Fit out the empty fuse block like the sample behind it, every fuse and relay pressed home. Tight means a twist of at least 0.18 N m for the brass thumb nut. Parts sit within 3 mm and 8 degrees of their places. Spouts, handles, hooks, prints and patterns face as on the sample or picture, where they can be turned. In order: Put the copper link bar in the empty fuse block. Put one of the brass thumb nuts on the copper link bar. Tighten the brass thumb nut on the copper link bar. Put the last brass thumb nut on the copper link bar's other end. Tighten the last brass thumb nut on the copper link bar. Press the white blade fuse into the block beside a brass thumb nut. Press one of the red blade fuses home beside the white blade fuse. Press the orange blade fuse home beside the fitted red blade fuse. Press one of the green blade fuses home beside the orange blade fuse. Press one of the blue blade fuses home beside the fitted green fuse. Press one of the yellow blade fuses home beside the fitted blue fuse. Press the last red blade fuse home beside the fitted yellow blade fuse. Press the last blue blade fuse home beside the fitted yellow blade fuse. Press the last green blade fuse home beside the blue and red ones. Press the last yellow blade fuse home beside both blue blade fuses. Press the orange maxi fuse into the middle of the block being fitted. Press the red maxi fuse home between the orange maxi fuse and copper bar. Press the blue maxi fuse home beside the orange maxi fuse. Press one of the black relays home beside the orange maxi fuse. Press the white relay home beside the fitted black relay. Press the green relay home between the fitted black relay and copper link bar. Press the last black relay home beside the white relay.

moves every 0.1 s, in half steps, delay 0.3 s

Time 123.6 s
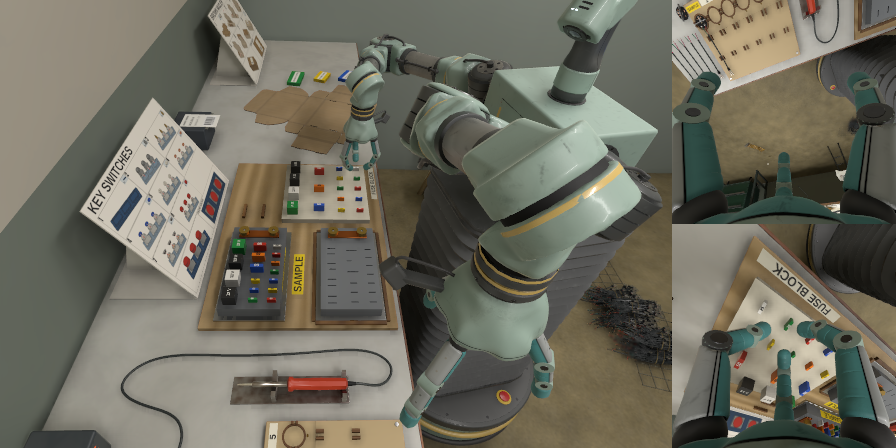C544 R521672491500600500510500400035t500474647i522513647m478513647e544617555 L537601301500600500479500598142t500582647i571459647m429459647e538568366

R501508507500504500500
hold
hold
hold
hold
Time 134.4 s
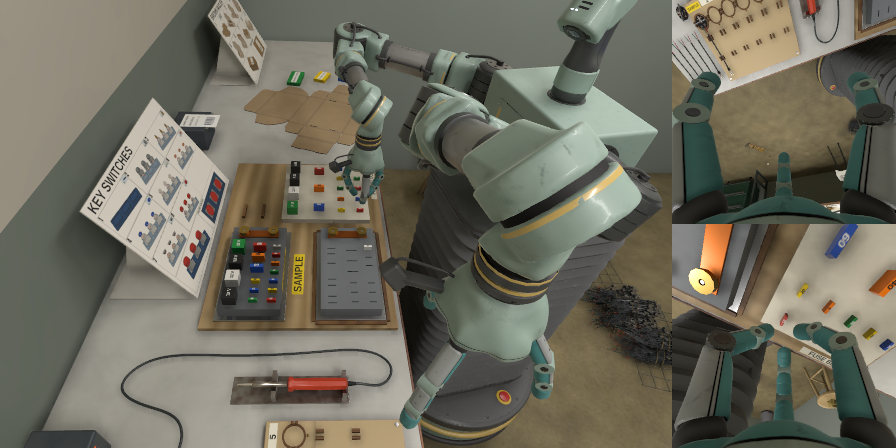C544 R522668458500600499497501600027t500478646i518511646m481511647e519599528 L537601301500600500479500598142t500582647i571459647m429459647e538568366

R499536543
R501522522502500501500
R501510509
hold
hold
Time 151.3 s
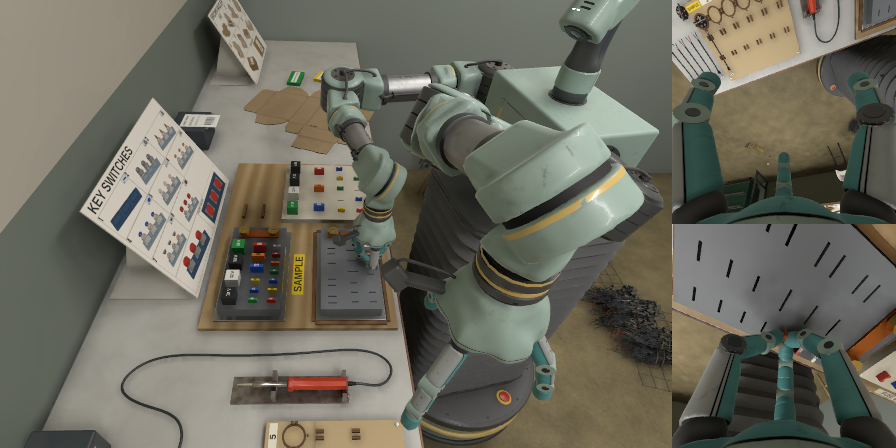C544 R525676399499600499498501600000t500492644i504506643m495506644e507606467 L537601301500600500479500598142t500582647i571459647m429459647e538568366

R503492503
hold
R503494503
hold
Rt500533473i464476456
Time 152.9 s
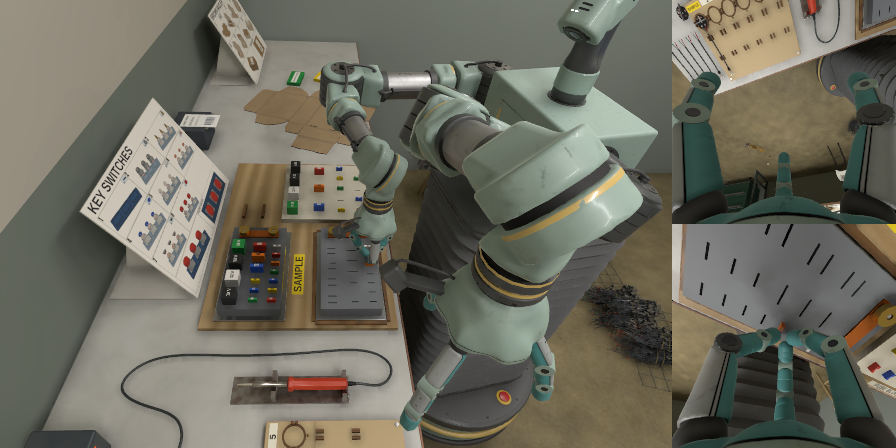C544 R524669403500600500498500600016t500483645i512509644m488509645e507601470 L537601300500600500479500598142t500582647i571459647m429459647e538568366

R468498647
R468498652t500499500
R469498654
R469498654i501500501
R470498648502502501500
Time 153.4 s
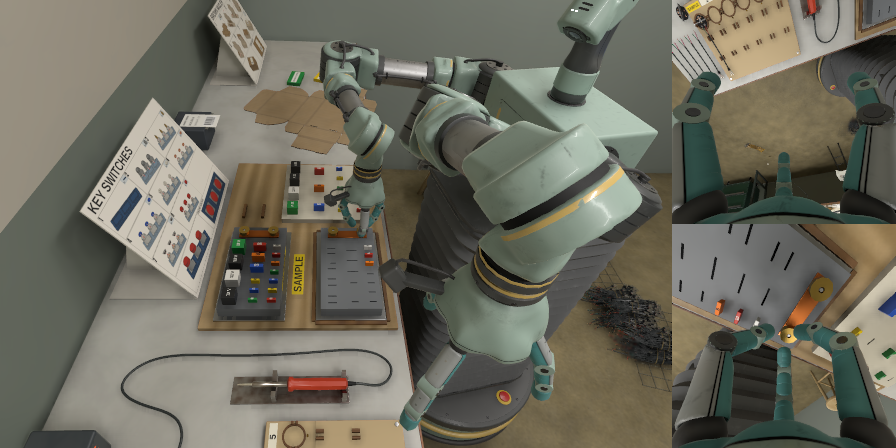C544 R519668427500600499498501600027t500479647i518511646m481511646e508599499 L537601301500600500479500598142t500582647i571459647m429459647e538568366

R471502640
R475512622
R479526602
R484536578
R490538554
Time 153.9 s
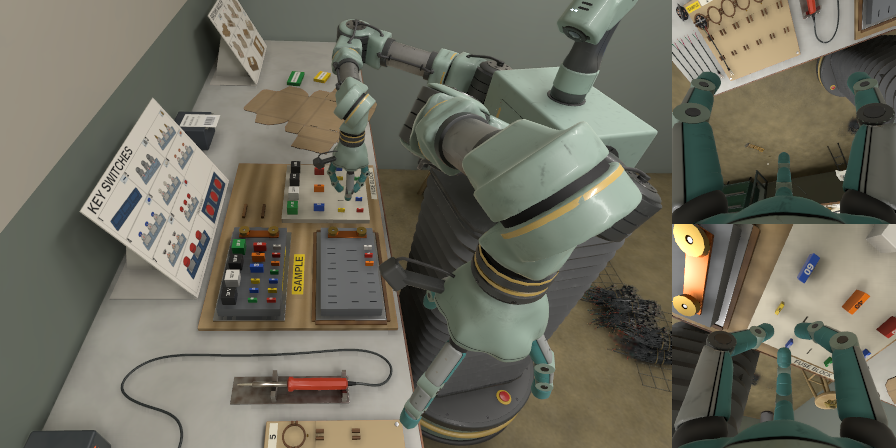C544 R511668461500600500498500600028t500478646i519511647m481511646e520599530 L537601301500600500479500598142t500582647i571459647m429459647e538568366

R493530532
hold
hold
hold
hold
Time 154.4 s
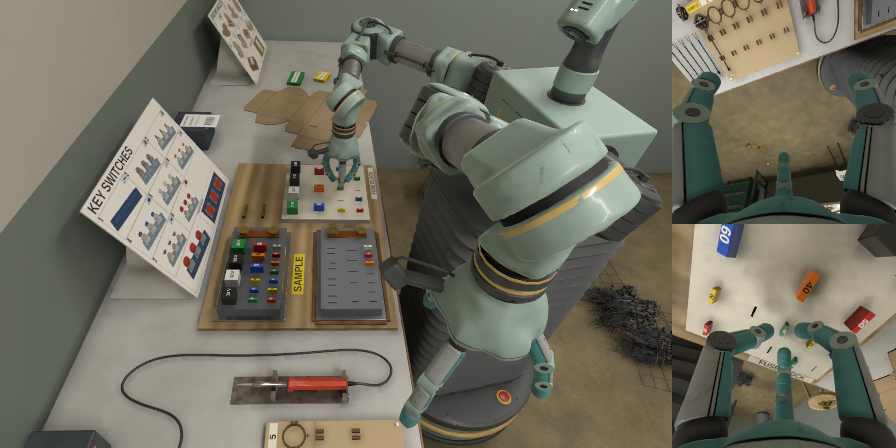C544 R509675473500600500498500600028t500478646i519511647m481511646e527602539 L537601301500600500479500598142t500582647i571459647m429459647e538568366

hold
hold
R504498495
hold
hold
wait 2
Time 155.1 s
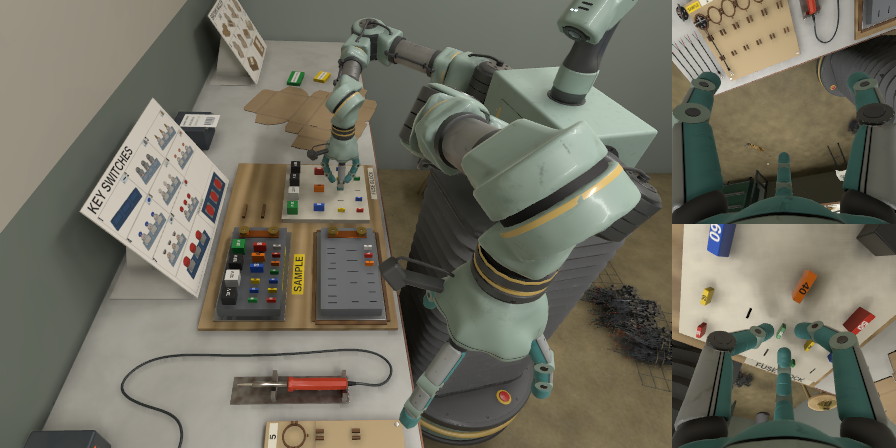C544 R509676472499600500498500600028t500478646i519511647m481511646e526602539 L537601301500600500479500598142t500582647i571459647m429459647e538568366

R503506499t500505500i495497500m504497500
R503514497500498500500
R503518499t500505500i495497499
R503516499t500505500i495497499m504498500
Rt500505500i495497500m504498500
Rt500505500m504498500
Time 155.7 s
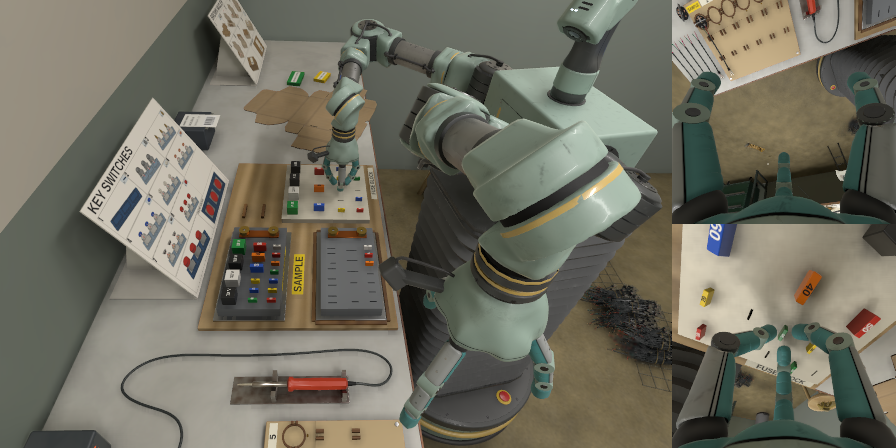C544 R509678472500600500498500600018t500483646i515508647m485509646e526604539 L537601301500600500479500598142t500582647i571459647m429459647e538568366

Rt500505500i496498500m504498500
Rt500503500m505497500
Rt500507496i489493494m510494494
Rt500522485i471483476m528483477
R503490499t500534472i460476456m537477458
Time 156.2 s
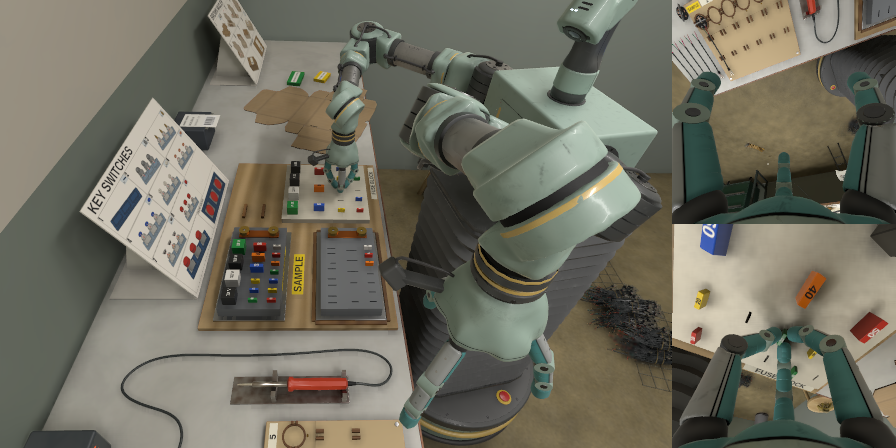C544 R509679472500600500498500600009t500489647i511507647m489507647e526604538 L537601301500600500479500598142t500582647i571459647m429459647e538568366

R503478499t500537468i463476455m537477455
R504458491t500535470i463476454m536477456
R507440479t500534471m536476457
R512436455t500534472
R518444427
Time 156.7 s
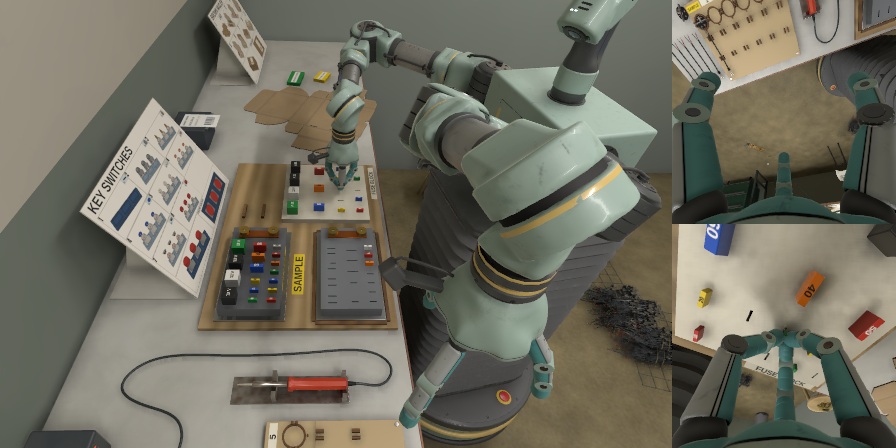C544 R509676472500600500498500600000t500492644i505506644m495506643e526603539 L537601301500600500479500598142t500582647i571459647m429459647e538568366

R523464399
R525480378
R530492367
R533496362
R534498358
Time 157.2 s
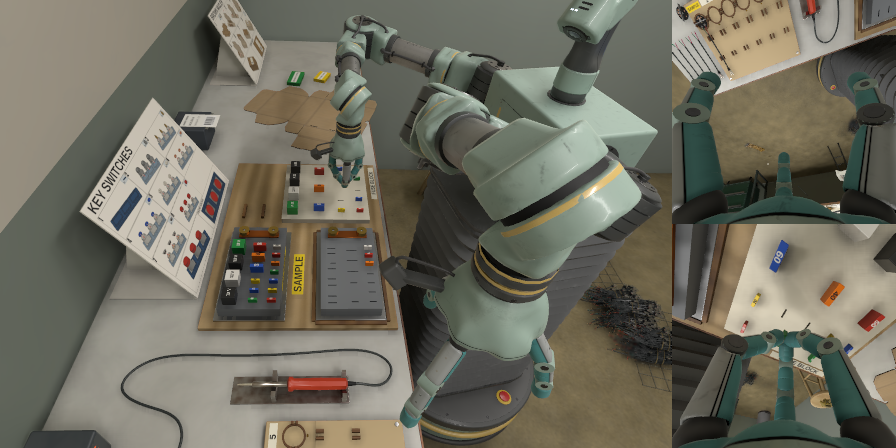C544 R512667456499600500497500600000t500492644i504506644m495506643e518598525 L537601301500600500479500598142t500582647i571459647m429459647e538568366

R532498357
R531498359
R531498361
R531498365
R530498372
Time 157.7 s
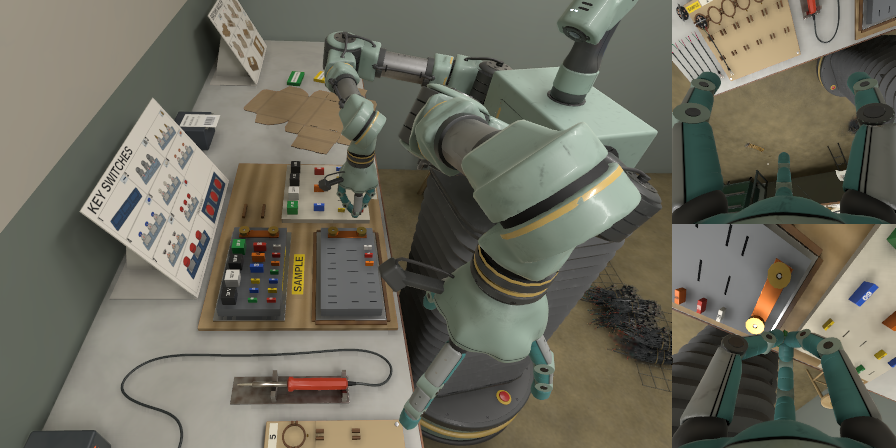C544 R519666423500600501498499600000t500492644i504506644m495506643e507599494 L537601301500600500479500598142t500582647i571459647m429459647e538568366

R528504388
R524512408
R516520431
R511526455
R506522474
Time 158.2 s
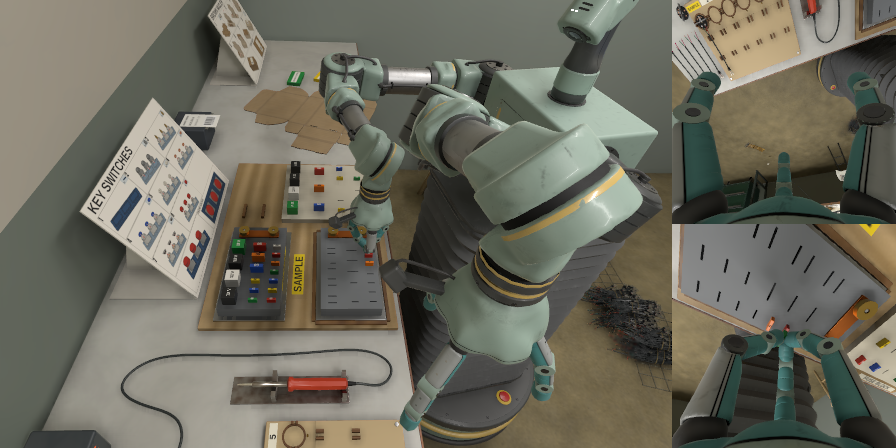C544 R524668398500600501498499600000t500492644i504506644m495506643e507600467 L537601300500600500479500598142t500582647i571459647m429459647e538568366

R505514489
hold
hold
hold
hold
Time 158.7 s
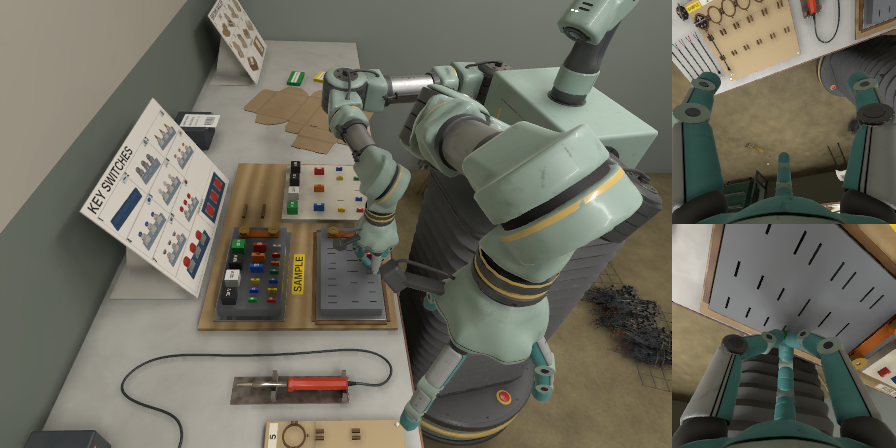C544 R525672393500600500498500600000t500492644i504506644m495506643e509603460 L537601301500600500479500598142t500582647i571459647m429459647e538568366

hold
R500498504
R500498506
hold
hold
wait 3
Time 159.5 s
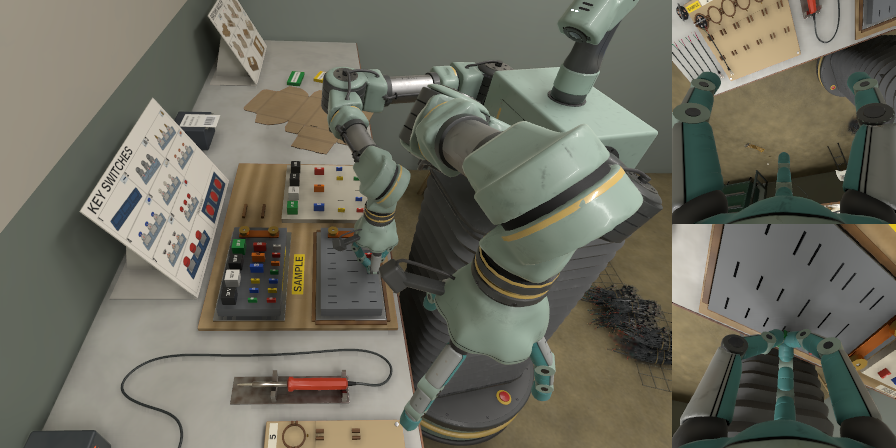C544 R525672393500600500498500600000t500492644i504506644m495506643e508603460 L537601301500600500479500598142t500582647i571459647m429459647e538568366

hold
R503500503
R503502503
R503506503
R501510503
R501518503
R501524503
R503520503
Ri463475455
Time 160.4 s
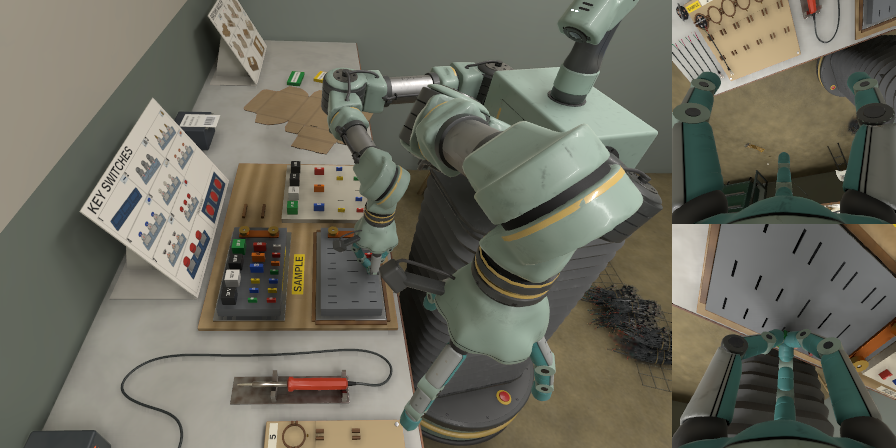C544 R525674393499600500498500600000t500492644i504506644m495506643e508605460 L537601300500600500479500598142t500582647i571459647m429459647e538568366

hold
R503514503501500498500
R503512503
hold
R503516503
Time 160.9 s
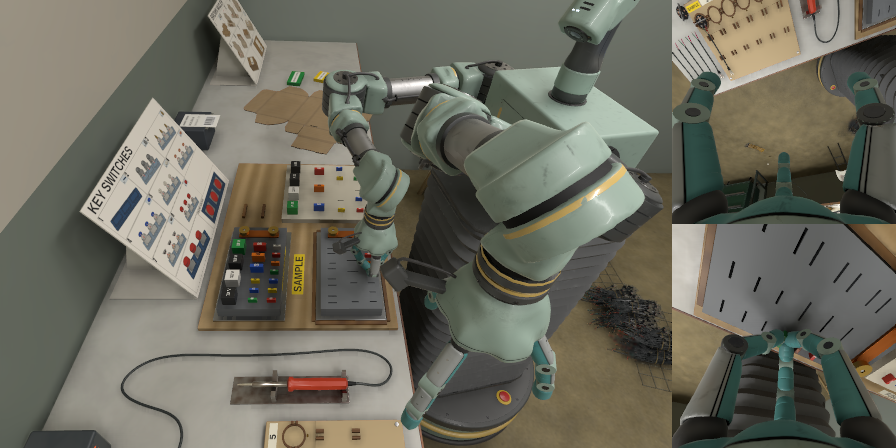C544 R525675393499600500498500600000t500492644i504506644m495506643e508606460 L537601301500600500479500598142t500582647i571459647m429459647e538568366

R503526503
R503530503
R503528503
R503516503
R503500503
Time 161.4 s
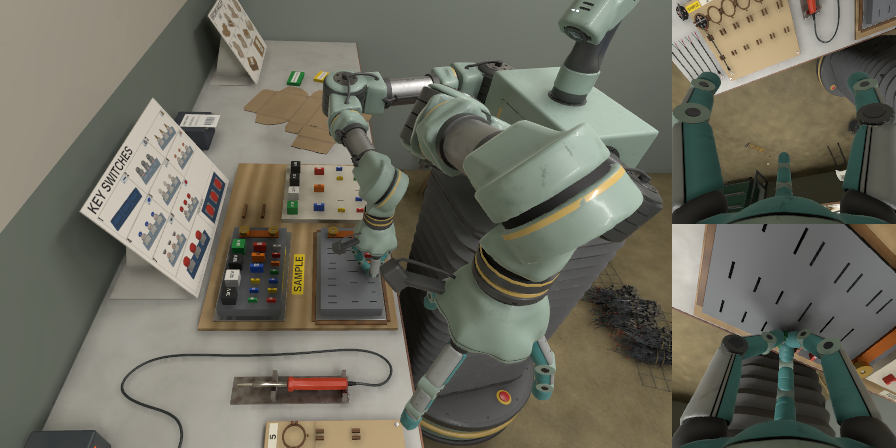C544 R525676393500600499498501600000t500492644i504506644m495506643e508606461 L537601301500600500479500598142t500582647i571459647m429459647e538568366

R503492503
R503492503
hold
hold
Rt500527480i469479468m530480470
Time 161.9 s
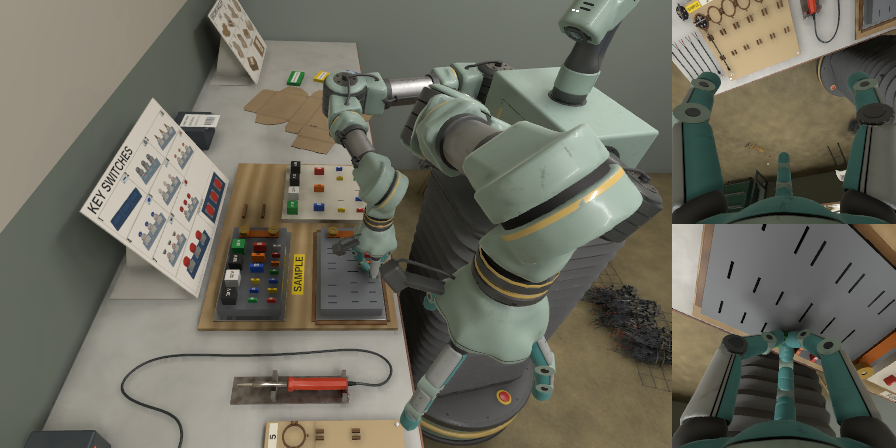C544 R525676393500600500498500600000t500492644i504506644m495506643e508606460 L537602300500600500479500598142t500582647i571459647m429459647e538568366

Rt500510494i488492491m512492492
R501480503t500499500i500501500m500501500
R502464505t500498500i501501500m499501500
R499458517t500498499i502502499m498502499
R495466537t500495500i505503500m496502500
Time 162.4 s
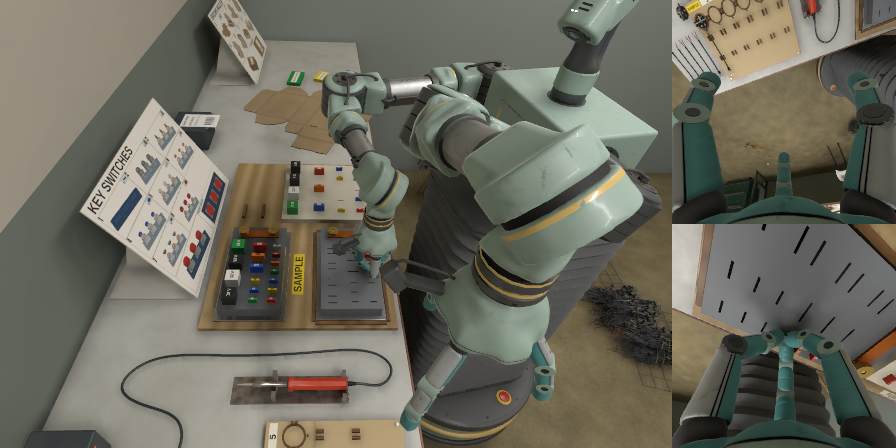C544 R525675393500600500498500600001t500490645i505506644m495506644e508605460 L537601300500600500479500598142t500582647i571459647m429459647e538568366

R489480567500498500500t500491501i509504501m491503501
R485490598t500492502i510503502m491503502
R481496627500496500500t500494501m492502502e489502623
R477496647500496500500t500497501i505501501
R476498655500496500500t500498501
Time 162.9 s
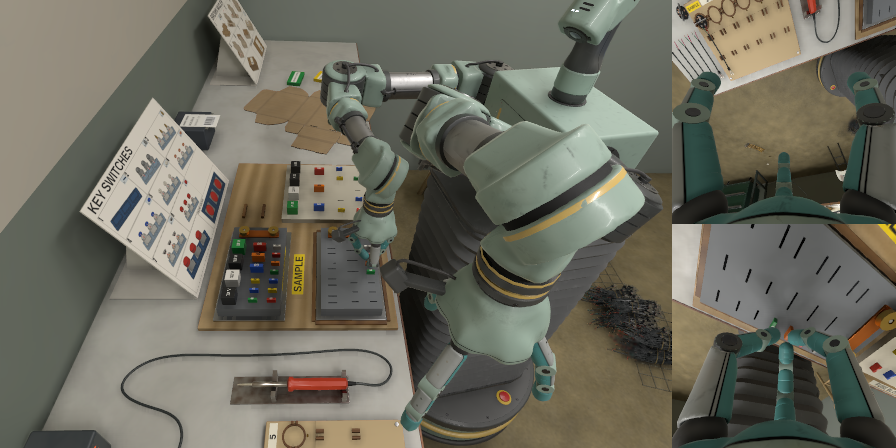C544 R524669400500600500497500600016t500483645i512510645m488509644e507601470 L537601300500600500479500598142t500582647i571459647m429459647e538568366

R476498659500496500500m498500501
R476498659502496501500
R476498659502496501500
R477498657503496499500
R477498657501496498500
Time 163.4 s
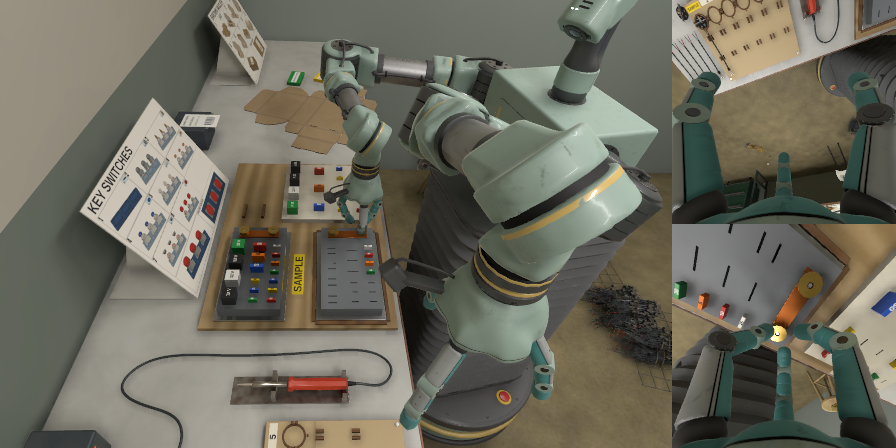C544 R519669431500600499494501600027t500478647i519511646m482511646e509600504 L537601301500600500479500598142t500582647i571459647m429459647e538567366

R477496657500494500500
R477498657
R478500649502496501500
R479504637
R482512614502496501500
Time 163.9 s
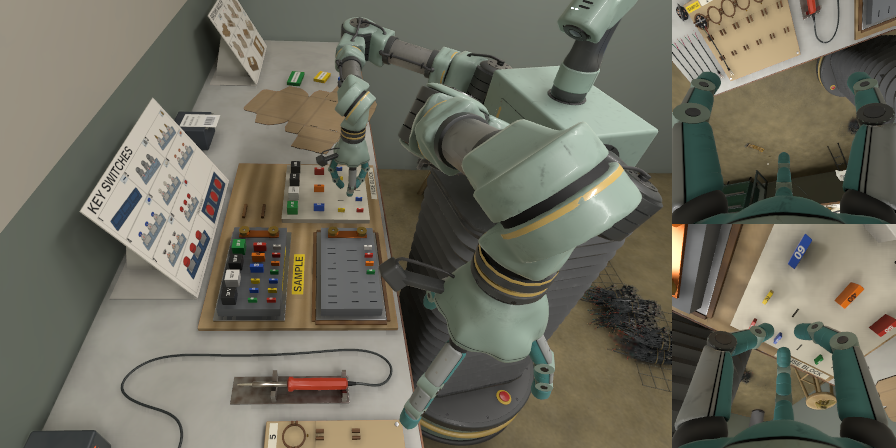C544 R513669469500600499490501600028t500478647i519511646m481511647e525599537 L537601301500600500479500598142t500582647i571459647m429459647e538568366

R487524592
R492530566
R495532543
R497520523
hold
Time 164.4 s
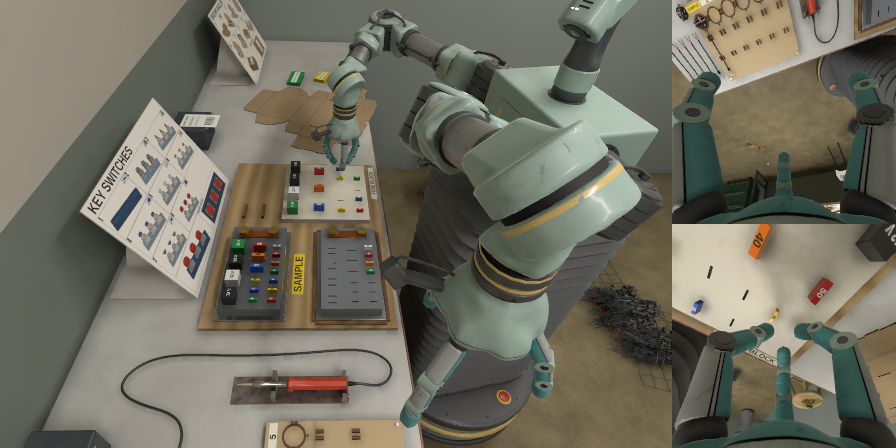C544 R509673493500600500488500599028t500478647i519511646m481511647e542601554 L537601301500600500479500598142t500582647i571459647m429459647e538568366

R502500501
hold
hold
hold
hold
R502496494
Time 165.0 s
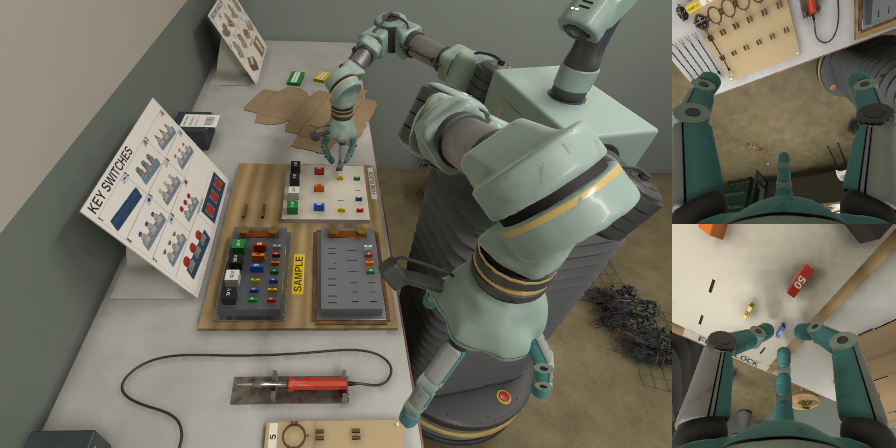C544 R508676496500600500488500599028t500478647i519511646m481511647e544603555 L537601301500600500479500598142t500582647i571459647m429459647e538568366

hold
hold
R503498497
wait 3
R503506499500498500500t500506500i496497500m505498500
R503514499
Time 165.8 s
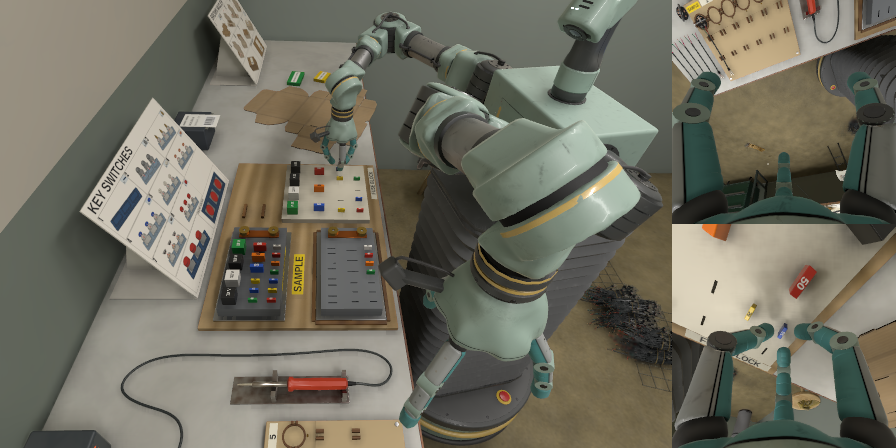C544 R508676495500600500488500599028t500478647i519511646m481511647e543603555 L537601301500600500479500598142t500582647i571459647m429459647e538568366

R503518499t500506500m505497500
R503514499t500506500i496497500m505497500
R503508499t500506500i496498500m505497500
Rt500506500i496498500m505497500
Rt500506500i496498500m505497500
Rt500508496i491494495m510494494
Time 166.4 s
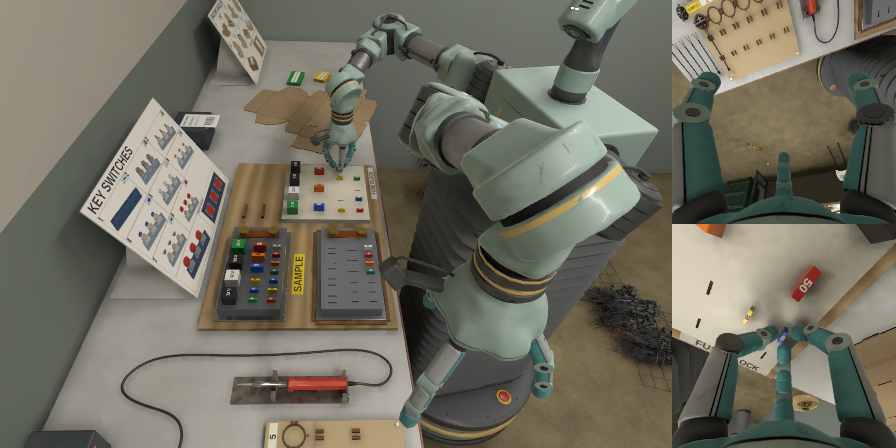C544 R508679495500600500487500599014t500486647i514508647m487508647e543604555 L537601301500600500479500598142t500582647i571459647m429459647e538568366

Rt500523484i473483478m527483477
Rt500534471i461476458m538476457
Rt500537467i463476456m536475456
R501494498t500536469i464476457m536476455
R503482499t500534472i466477461m535476459
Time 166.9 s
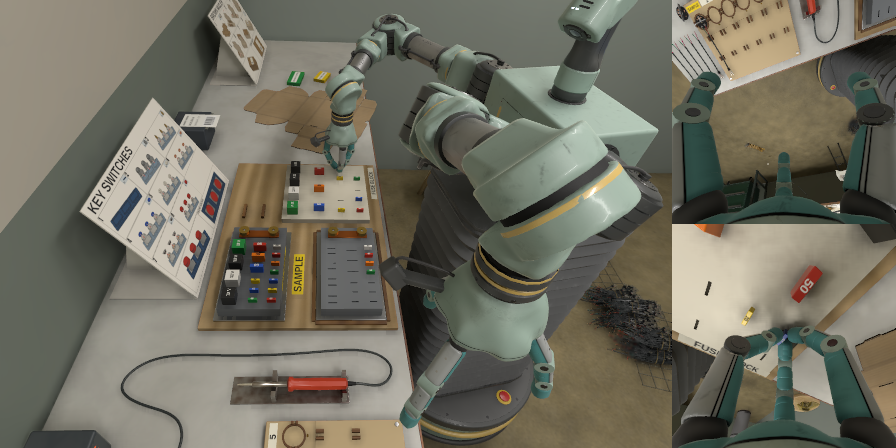C544 R508679495500600500487500599001t500491646i506506644m496506644e543604555 L537601301500600500479500598142t500582647i571459647m429459647e538568366

R502468496t500529478i470479469m531478467
R504448484t500526482i473481475m528480473
R508436466
R514438436500502500500
R517452409i473481474
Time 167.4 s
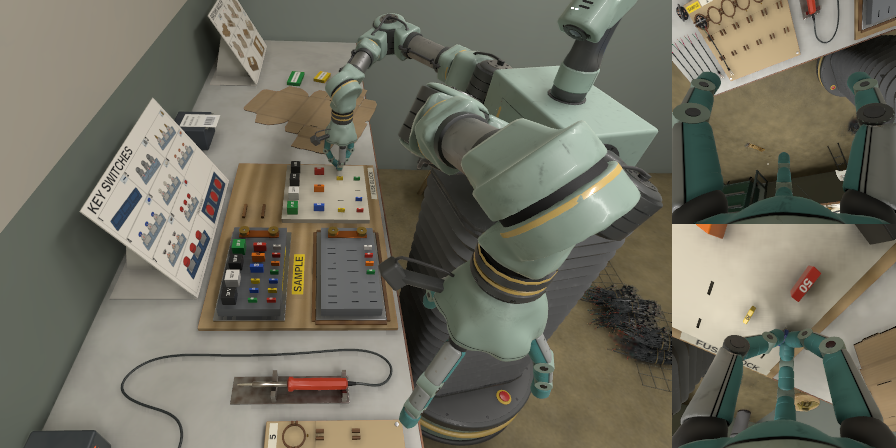C544 R508675495500600500487500599000t500492645i506507643m496507644e543603555 L537601301500600500479500598142t500582647i571459647m429459647e538568366

R519472382501504498500t500527481e415478418
R523486364e404482399
R527494355500504500500
R528498351500504500500
R528498351500504500500
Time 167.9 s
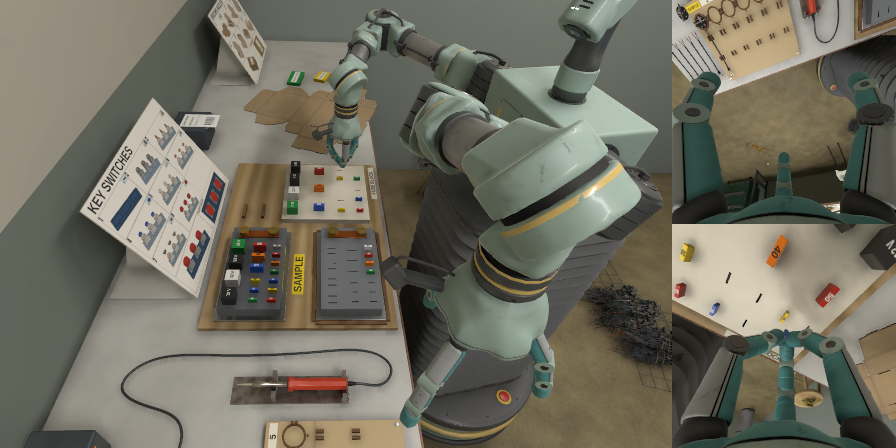C544 R511666475500600500489500599001t500492645i506507644m496507644e530598542 L537601301500600500479500598142t500582647i571459647m429459647e538568366

R527498353500504500500
R527498353498504499500
R527498353497504501500
R526498350497504501500
R526498352
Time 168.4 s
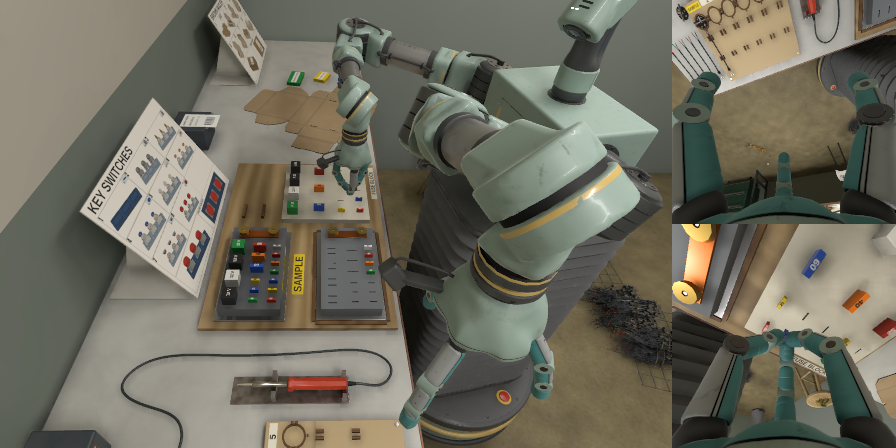C544 R516666444500600501492499600001t500492645i506507644m496507644e512598512 L537601301500600500479500598142t500582647i571459647m429459647e538568366

R527498353500504500500
R527498355500504500500t500528479i471480471m529479469
R526498361498504499500t500527481i473481474m528480472
R523500373497504501500
R521508394t500530478i469479469m531478467
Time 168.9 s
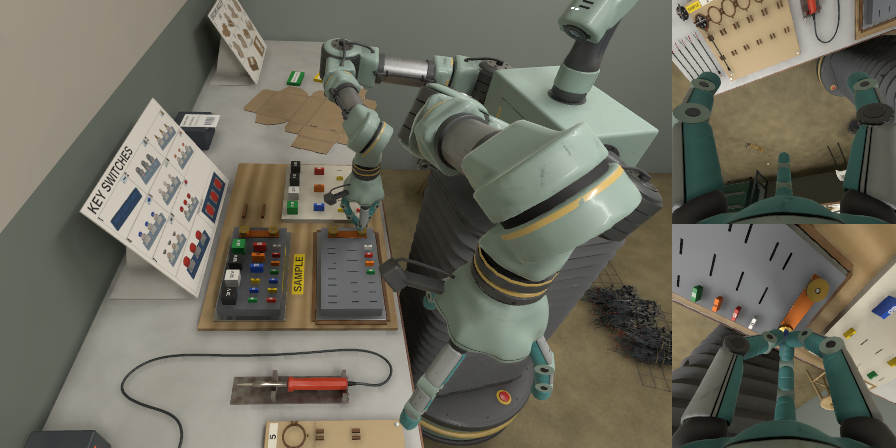C544 R521667412500600501495499600000t500492645i506507644m496507644e506599479 L537601301500600500479500598142t500582647i571459647m429459647e538568366

R516516416i470479469
R512524442t500526481i473481474m528480472
R507526462500502500500
R506518481
R503508493
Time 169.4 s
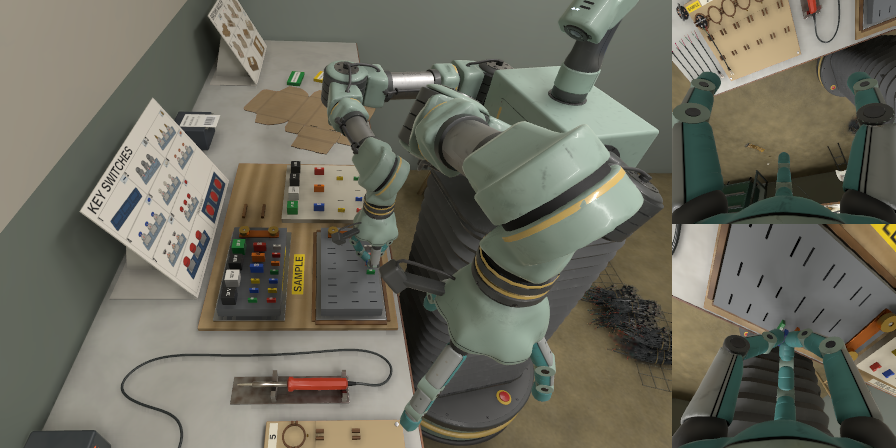C544 R525669390500600501497499600000t500492645i506507644m496507644e509601457 L537601300500600500479500598142t500582647i571459647m429459647e538568366

R502500501497500501500
R501498503
hold
hold
hold
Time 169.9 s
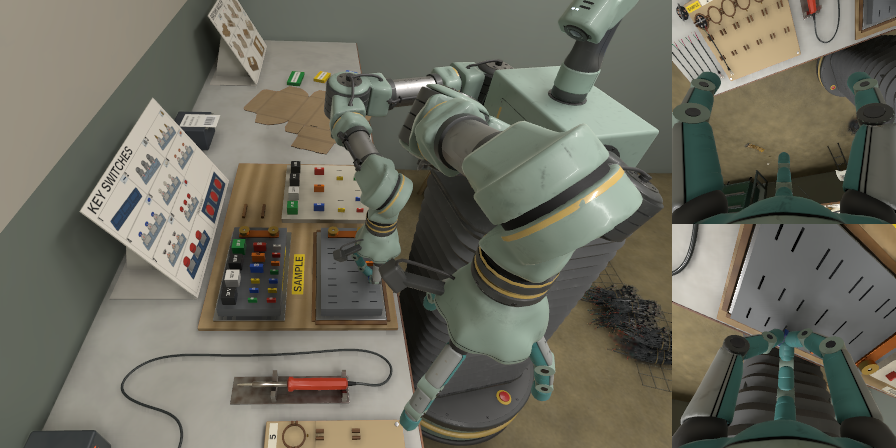C544 R526672386500600500498500600000t500492645i506507644m496507644e510603454 L537601301500600500479500598142t500582647i571459647m429459647e538567366

hold
R500498504
R500498506
hold
hold
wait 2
